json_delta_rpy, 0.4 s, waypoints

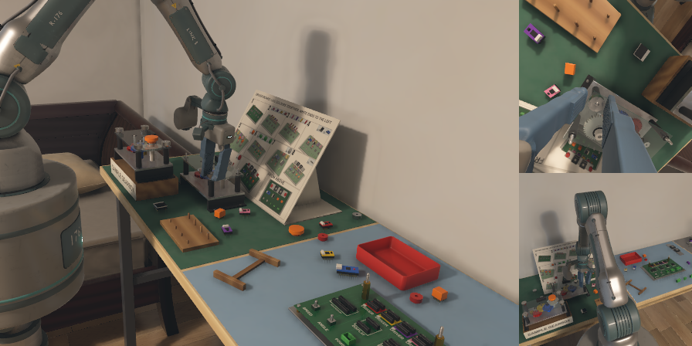R 463 213 901, -9 11 -99, -66 74 14, 30. Base. Camera 467 -1031 1363, 10 93 -35, 99 -9 5

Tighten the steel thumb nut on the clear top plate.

{"arm": {"position": {"x": -4.0, "y": -9.5, "z": 0.5}, "rotation": {"roll": 0.0, "pitch": 0.2, "yaw": 47.1}}, "base": {"forward": -0.1, "left": 0.2, "turn_left": 0.0}}
